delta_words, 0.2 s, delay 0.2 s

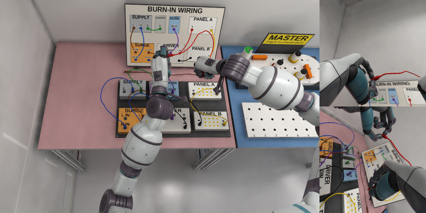R 275 954 606, 18 96 20, -74 0 68, 1, tips 21 48 153, 33 67 154, 9 70 154. L 88 852 633, 21 41 89, 36 81 -46, 0, tips 26 -44 133, 30 -69 134, 9 -56 78. Base. Camera 1201, 7 91 41, 100 -7 0

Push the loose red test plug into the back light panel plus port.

R left 10 down 78 away 26 tipnear 2 cw 1 tipright 1 close 1t499507498i500499500m500495498 L down 30t502490496i500511493m500501501 B500500500
